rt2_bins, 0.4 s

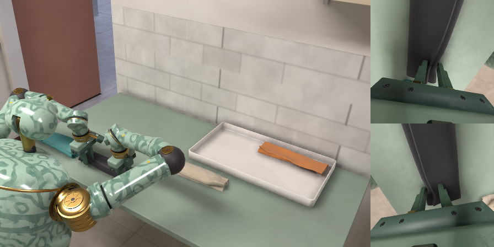R 503 -95 20, 14 0 -99, 99 1 14, 30. L 497 109 20, 15 2 -99, -99 -6 -15, 26. Base. Camera -376 -956 972, 72 48 -50, 56 -83 2

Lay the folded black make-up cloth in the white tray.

0 132 128 128 128 129 128 213 132 128 128 128 127 128 216 128 128 128
